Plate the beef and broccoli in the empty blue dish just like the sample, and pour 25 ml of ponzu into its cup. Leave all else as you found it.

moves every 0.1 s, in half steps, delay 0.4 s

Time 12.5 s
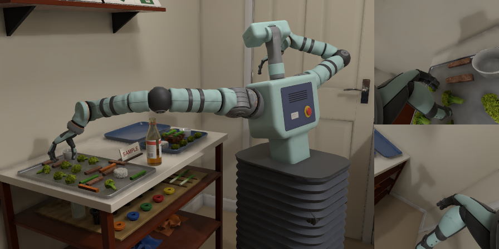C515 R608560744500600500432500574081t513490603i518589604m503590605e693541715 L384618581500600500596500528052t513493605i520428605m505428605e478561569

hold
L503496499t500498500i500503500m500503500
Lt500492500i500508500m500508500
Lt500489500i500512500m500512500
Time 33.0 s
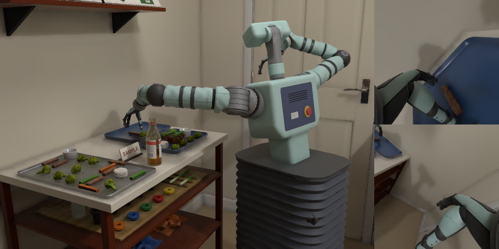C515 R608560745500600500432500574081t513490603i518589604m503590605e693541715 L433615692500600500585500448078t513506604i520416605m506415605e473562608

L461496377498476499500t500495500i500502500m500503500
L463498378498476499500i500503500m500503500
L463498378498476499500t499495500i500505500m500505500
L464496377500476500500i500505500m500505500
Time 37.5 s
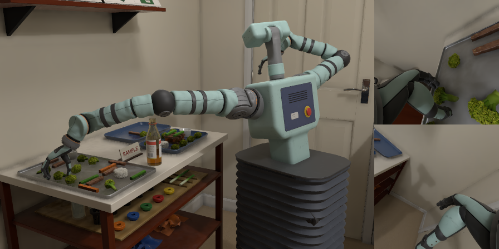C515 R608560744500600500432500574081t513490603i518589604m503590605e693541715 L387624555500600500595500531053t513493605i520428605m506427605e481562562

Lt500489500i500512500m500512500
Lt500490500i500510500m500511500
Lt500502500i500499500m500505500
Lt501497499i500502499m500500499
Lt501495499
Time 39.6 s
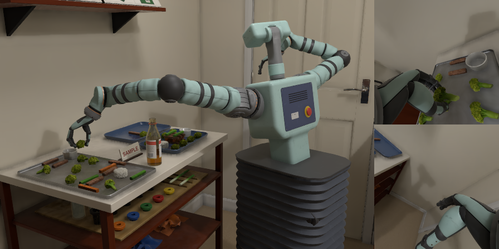C515 R608560744500600500432500574081t513490603i518589604m503590605e693541715 L402604585500600500595500530029t512483604i520440606m506442605e489549555

L558498613e468510553
L558496613501502498500
L559496616500504500500t502496500
L558498613
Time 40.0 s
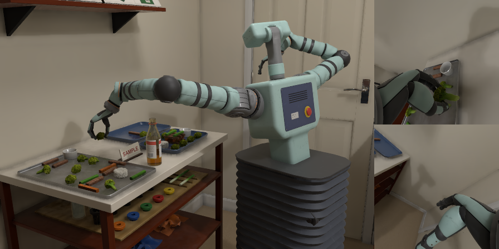C515 R608560744500600500432500574081t513490603i518589604m503590605e693541715 L415604611500600500596500528029t512483604i520440606m506442605e485550559

L558496610
L559496611501502498500
L558498613
L557498612502502501500
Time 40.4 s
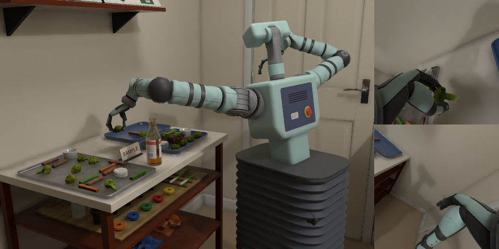C515 R608560744500600500432500574081t513490603i518589604m503590605e693541715 L427604636500600500596500526029t512483604i520440606m506442605e478553573

L558496613502504501500
L559496611t500496499
L558496610
L558498610500502500500
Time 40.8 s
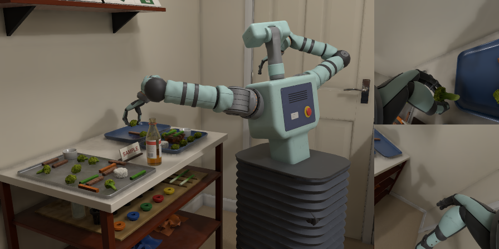C515 R608560744500600500432500574081t513490603i518589604m503590605e693541715 L440604662500600500597500525029t513483605i520440606m506442605e473555593

L557502607
L549512596
L540524580503502499500
L527534547
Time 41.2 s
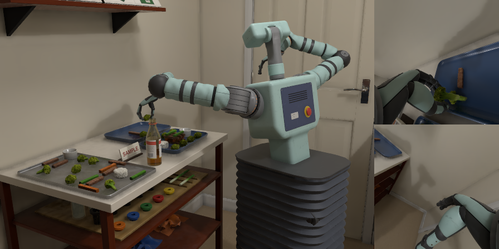C515 R608560744500600500432500574081t513490603i518589604m503590605e693541715 L453604687500600500597500524029t513483605i520440606m506442605e476555618

L511534518
L502520501
hold
hold
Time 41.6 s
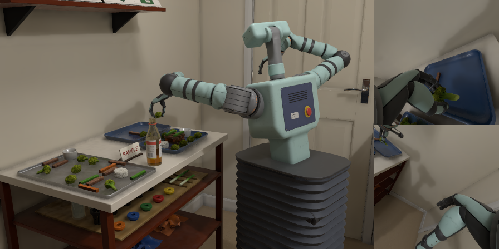C515 R608560745500600500432500574081t513490603i518589604m503590605e693541715 L464607709501600499597500523029t513483604i520440606m506442605e485558639

L499498497
hold
hold
hold
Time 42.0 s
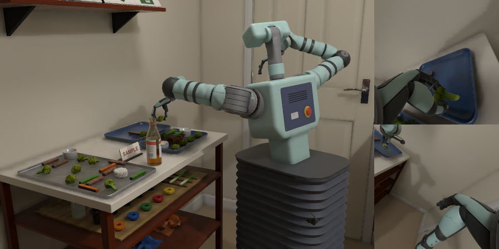C515 R608560744500600500432500574081t513490603i518589604m503590605e693541715 L466612712501600500597499522029t513483604i520440606m506442605e486561642

hold
Lt499497500i500504499
hold
L498496495
hold
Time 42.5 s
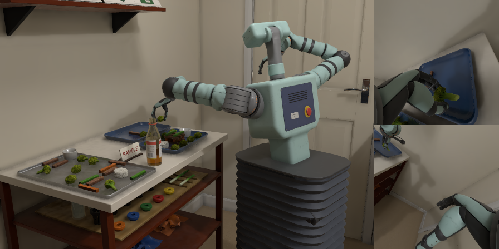C515 R608560745500600500432500574081t513490603i518589604m503590605e693541715 L466612712501600500597499522029t513483604i520440606m506442605e486561642

hold
hold
L500506496t501496499i500502499
L500516496
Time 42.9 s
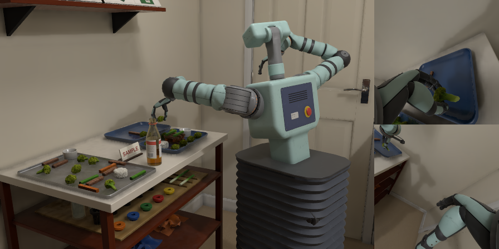C515 R608560745500600500432500574081t513490603i518589604m503590605e693541715 L465612712501600500597499522029t512483605i520441605m506442605e486561642

L502524497
L502530497
L499530497
L499524497
L502518497
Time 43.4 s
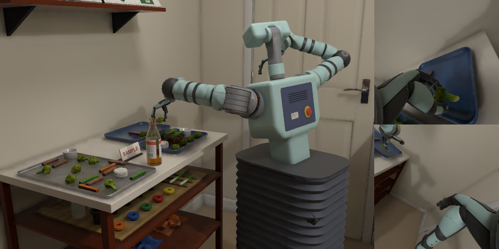C515 R608560745500600500432500574081t513490603i518589604m503590605e693541715 L465614712501600500597499522029t512483604i520441605m506442605e486562642

L502510497t501497500
L499502497t500499500i500501500
L499498497t500501500i500499500m500499500
Lt500501500i500498500m500498500
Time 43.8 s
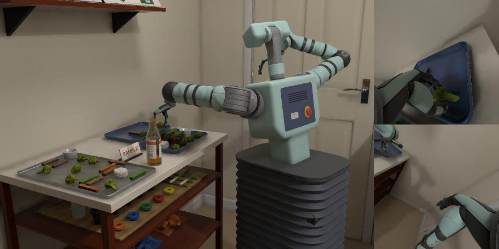C515 R608560745500600500432500574081t513490603i518589604m503590605e693541715 L465621712501600500597499522029t512483604i520440605m506442605e486566642

Lt500501500m500498500
Lt500501500
Lt500502500i500498500m500498500
L502498497i500497500m500495500
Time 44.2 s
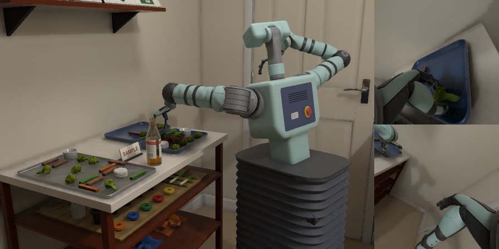C515 R608560744500600500432500574081t513490603i518589604m503590605e693541715 L465623712501600500597499522030t512484604i521440605m506442605e486567642

L504498497t501502500
L504496497t501501500
hold
hold
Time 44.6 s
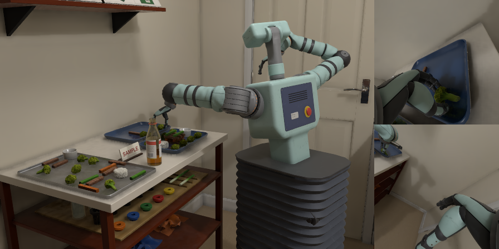C515 R608560745500600500432500574081t513490603i518589604m503590605e693541715 L465623712501600500597499522033t512485604i521438605m506440605e486567642

Li499499500
L499494497
L499472497
L498446492
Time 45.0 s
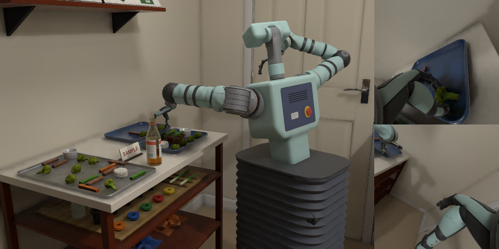C515 R608560745500600500432500574081t513490603i518589604m503590605e693541715 L466623712501600500597499522038t512486604i521436605m506435605e486567642

L488428468
L477422439502500501500t500503500i500497500m500497500
L462442408503498502500t500507500i500493500m500493500
L451468388504498500500
L446488378504498500500
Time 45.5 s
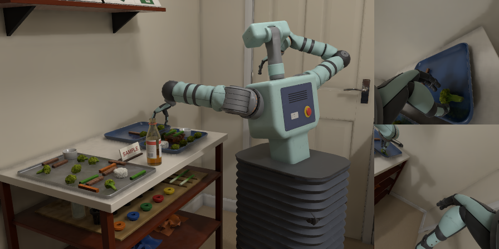C515 R608560745500600500432500574081t513490603i518589604m503590605e693541715 L465617711501600500597499522039t512486604i520435605m506435605e486564641

L447496377504498500500
L449498378504498500500
L449498378504498500500
L449498378506498501500
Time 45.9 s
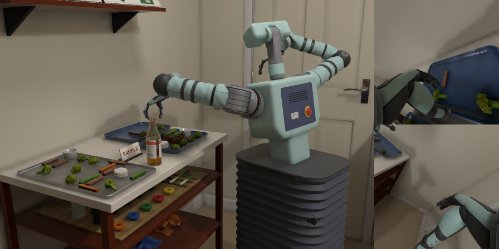C515 R608560744500600500432500574081t513490603i518589604m503590605e693541715 L458605694499600503597500523049t512492604i520429605m506430605e477555622

L449498378505498503500
L448498379503496502500
L447498381504496500500
L450498380506498501500
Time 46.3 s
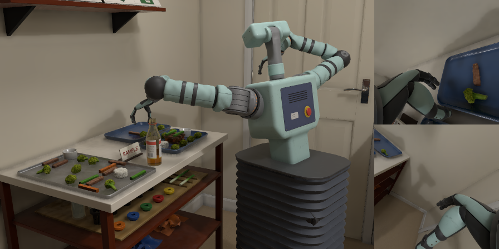C515 R608560744500600500432500574081t513490603i518589604m503590605e693541715 L446605667499600508597499524052t512493604i520428605m506428605e473555594

L450498380505498503500
L450496380505498503500
L450496380506498501500
L450498380506498501500
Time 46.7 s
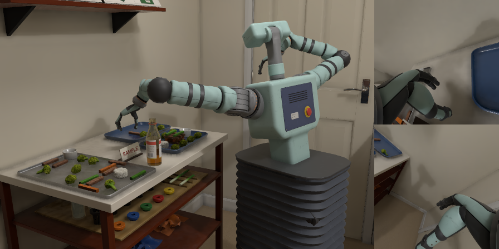C515 R608560744500600500432500574081t513490603i518589604m503590605e693541715 L434605640497599512597499526052t512493604i520428605m506428605e479552569

L451498383505498503500
L455500392503498502500
L460504407502498501500
L472512436
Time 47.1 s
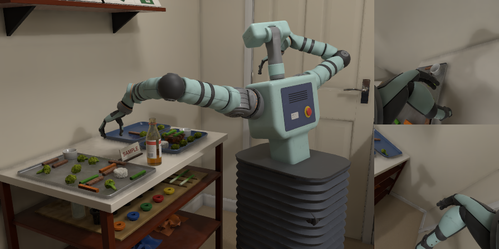C515 R608560744500600500432500574081t513490603i518589604m503590605e693541715 L422605614496598517596499527052t512493604i520428605m506428605e490547553

L486518463
L495512484
L500502496
hold
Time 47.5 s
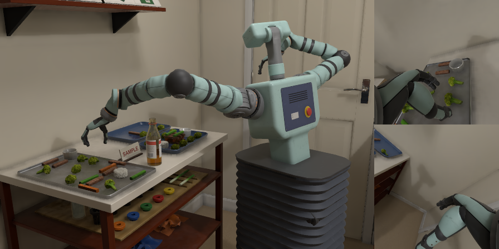C515 R608560744500600500432500574081t513490603i518589604m503590605e693541715 L411606590495598520596499528052t512493604i520428605m506428605e496544548

hold
hold
hold
L503496502502500501500
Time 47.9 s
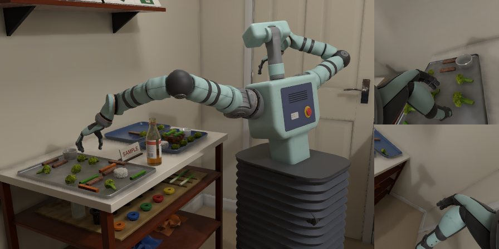C515 R608560744500600500432500574081t513490603i518589604m503590605e693541715 L409609585495598520596499528052t512493604i520428605m506428605e496544548

hold
L503498502
hold
L503496499
hold
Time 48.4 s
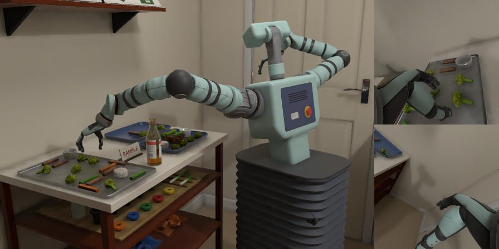C515 R608560744500600500432500574081t513490603i518589604m503590605e693541715 L409609586494598521596500529052t512493604i520428605m506428605e496544548

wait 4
L498510512
L495528525
L493544528
L494554524
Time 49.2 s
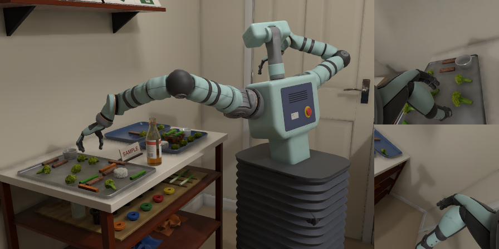C515 R608560744500600500432500574081t513490603i518589604m503590605e693541715 L409609586494598521596500529052t512493604i520428605m506428605e496544548

L498546512
L503532504
L504514500
hold
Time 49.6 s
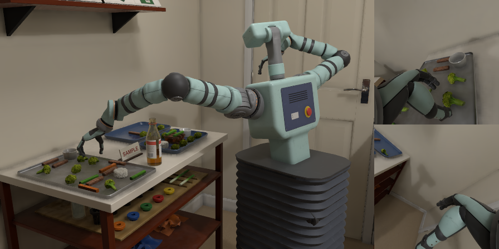C515 R608560744500600500432500574081t513490603i518589604m503590605e693541715 L408617591494598521596500529052t512493604i520428605m506428605e493547551

hold
Lt500496500i500503500m500503500
Lt500491500i500509500m500508500
Lt500487500i500513500m500512500
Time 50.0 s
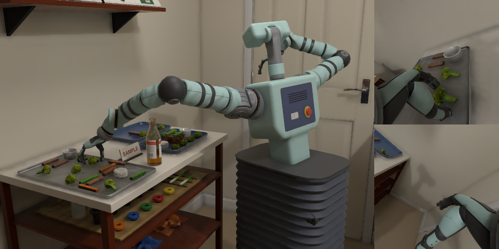C515 R608560744500600500432500574081t513490603i518589604m503590605e693541715 L408624592494598521596500529052t512493604i520428605m506428605e490550553

Lt500488500i500512500m500511500
Lt500490500i500510500m500510500
Lt501499500i500499500m500499500
hold
Lt501498499
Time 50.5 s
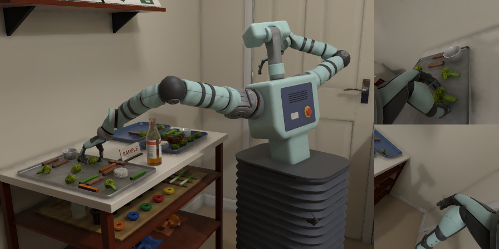C515 R608560744500600500432500574081t513490603i518589604m503590605e693541715 L408624592494598520596500529037t512486605i520436605m506436605e490550553

Lt500493498i500505499m500504499
Lt500494499i500506499
hold
L501492498
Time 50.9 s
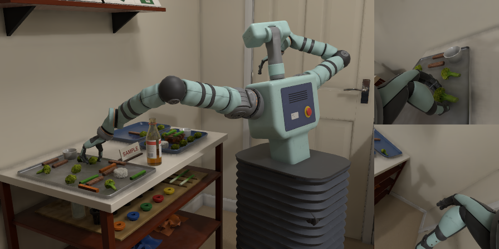C515 R608560744500600500432500574081t513490603i518589604m503590605e693541715 L408623592494598521596500529033t513484605i520438606m506438605e490550553

L502470501
L503444506i499504500
L505426532
L507418566
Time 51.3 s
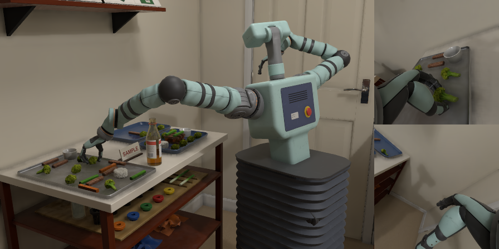C515 R608560744500600500432500574081t513490603i518589604m503590605e693541715 L408624592494598521596500529031t513483604i520439605m506440605e490550553

L512438598500502500500
L512464621
L511482628500502500500e453518563
L513490629500504500500e453520572
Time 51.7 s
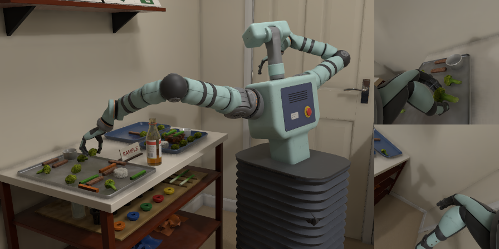C515 R608560744500600500432500574081t513490603i518589604m503590605e693541715 L408613595494598521596500529031t513483604i520439606m506440605e491548552

L514492631e454524582
L514498627500502500500e458524591
L513496629e466520598
L515498630502504501500
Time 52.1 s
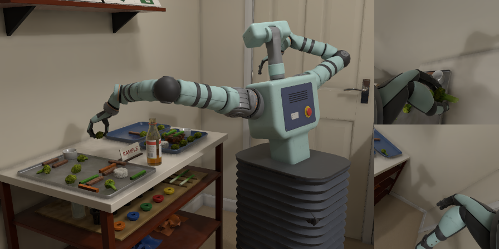C515 R608560744500600500432500574081t513490603i518589604m503590605e693541716 L410605620495598520596499528031t513483604i520440606m506440605e484551561

L515498630
L514496627501502503500
L514496627501502503500
L514500627502504501500
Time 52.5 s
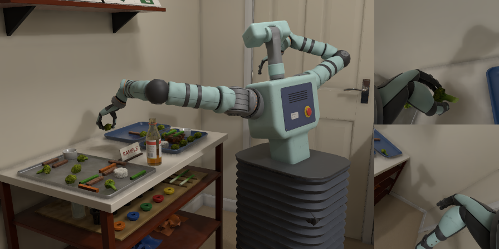C515 R608560744500600500432500574081t513490603i518589604m503590605e693541715 L413604649495598520597499526031t513483604i520440606m506440605e475555581

L512512614
L511524595
L507534557
L502534522
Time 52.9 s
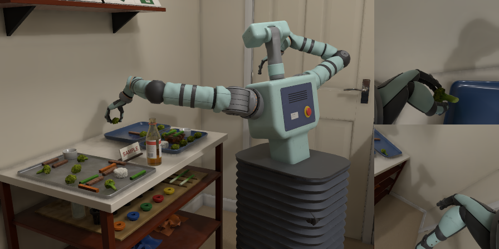C515 R608560744500600500432500574081t513490603i518589604m503590605e693541715 L416604679495598520597500524031t513483604i520440606m506440605e473560607

L499520502
L500506496
hold
hold
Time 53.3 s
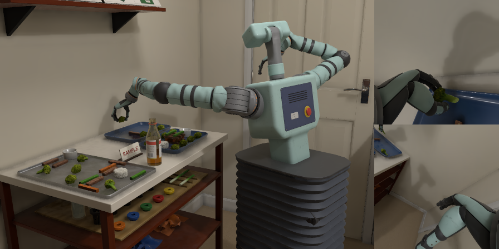C515 R608560745500600500432500574081t513490603i518589604m503590605e693541715 L418609700496598520597499522031t513483604i520440606m506440605e478565629

hold
hold
L500496496
L499496493
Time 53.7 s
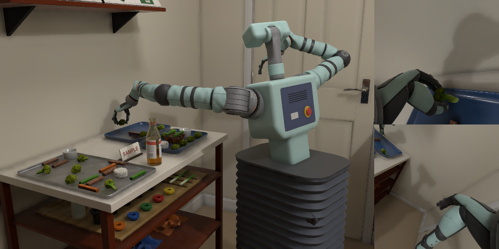C515 R608560744500600500432500574081t513490603i518589604m503590605e693541715 L418612701496598521598500522031t513483604i520440606m506440605e479567630

hold
hold
hold
hold
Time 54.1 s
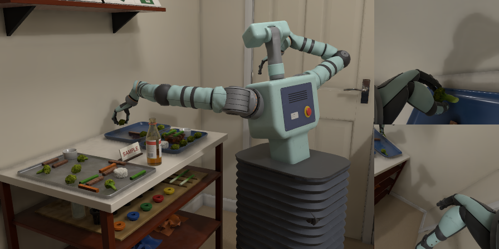C515 R608560744500600500432500574081t513490603i518589604m503590605e693541715 L418612701495598521598500522031t513483604i520440606m506440605e479567630

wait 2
L501506498m500501500
L501516498
L502524497
L502530497
L502530497
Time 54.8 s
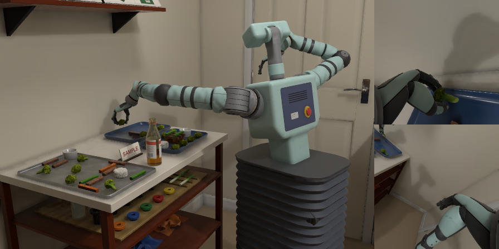C515 R608560744500600500432500574081t513490603i518589604m503590605e693541715 L418612700495598521598500522031t513483604i520440606m506440605e479567630

L504524497e503508511
L504518497
L501508498500500500500t500496500i500503500
Lt500499500i500501500m500501500
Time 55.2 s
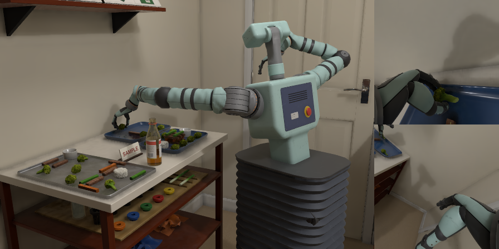C515 R608560744500600500432500574081t513490603i518589604m503590605e693541715 L418619700495598521597500522031t513483604i520439606m506439605e479569630

L502498497t500501500i500499500m500499500
Lt500501500m500498500
Lt500502500i500498500m500498500
Lt500502500i500497500m500497500
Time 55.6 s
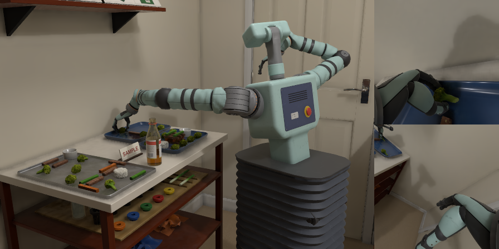C515 R608560744500600500432500574081t513490603i518589604m503590605e693541715 L418623700496598521598500522031t512483605i520439606m506439605e479571631

Lt500504500i500494500m500495500
Lt500503500i500496500m500496500
hold
hold
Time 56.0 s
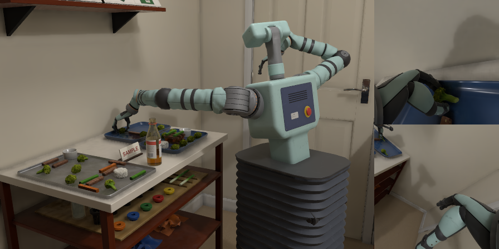C515 R608560744500600500432500574081t513490603i518589604m503590605e693541715 L418623700496598521598500522035t512485605i520437606m506437605e479571631

Lt501500500
hold
Lm499500500
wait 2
L502474497
L502446492
L503426470500498500500
L508422440498492499500t500502500i500498500m500498500
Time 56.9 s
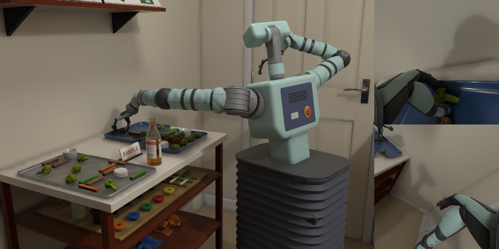C515 R608560744500600500432500574081t513490603i518589604m503590605e693541715 L418623700496598521597500522042t513488605i520433606m505433605e479571631

L512442408497486498500t500508500i500492500m500492500
L514466384495480497500t500513500i500487500m500487500
L516486374493474496500t500517499i500484499m500483499e488468406
L516496374493472496500t500515499i500488499m500485500
